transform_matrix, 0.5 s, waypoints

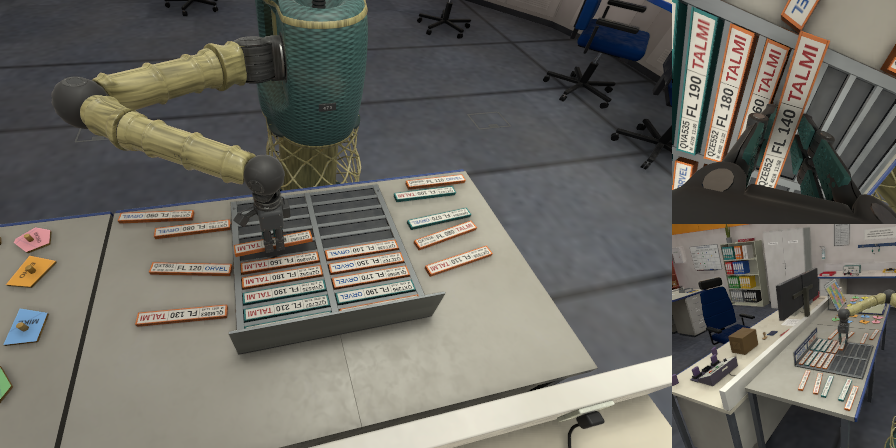R 659 -257 66, 0 0 -100, -100 -4 0, 29. Base. Camera 1237 -272 817, -61 20 -77, 25 97 5
matrix: 0.040 -0.999 0.001 0.659 -0.999 -0.040 -0.005 -0.257 0.005 -0.001 -1.000 0.066; gripper: 0.029
base: 0.000 0.000 0.000

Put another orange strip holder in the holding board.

matrix: -0.031 -1.000 0.001 0.657 -1.000 0.031 -0.005 -0.246 0.005 -0.001 -1.000 0.060; gripper: 0.020
